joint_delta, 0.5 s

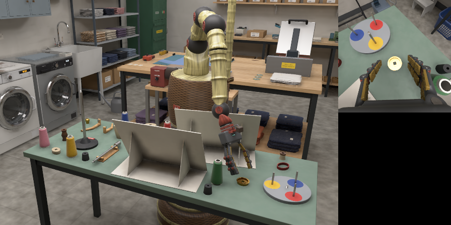R joints -53 42 44 70 117 17 40, 415 623 72, 10 56 -82, 98 -18 -1, 84. Torso joints 372. Base. Camera 1533 1287 805, -66 -67 -35, -71 70 1

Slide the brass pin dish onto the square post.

R500501508492509500491500 B500500500
